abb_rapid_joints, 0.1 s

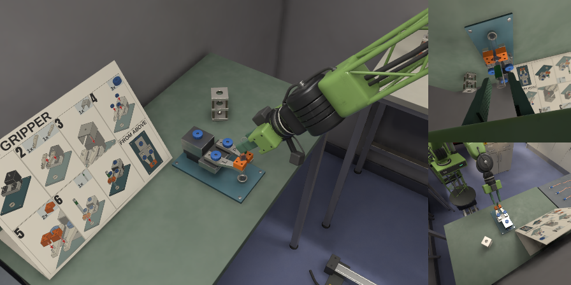R joints -5 38 101 -72 11 86, 1000 41 144, 60 -13 -79, 22 98 1, 33. Torso joints 623. Base. Camera 821 670 844, 26 -63 -73, -93 -36 -1
MoveAbsJ [-5.2,38.4,101.4,-72.3,10.9,86.5], vmax, fine, tool0;
g_MoveTo 33.3;
Set_torso [622.9];
Set_base [0.0,0.0,0.0];

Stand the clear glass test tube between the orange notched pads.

MoveAbsJ [-5.8,34.6,104.2,-67.5,11.7,82.1], vmax, fine, tool0;
g_MoveTo 69.8;
Set_base [-0.2,0.0,0.0];
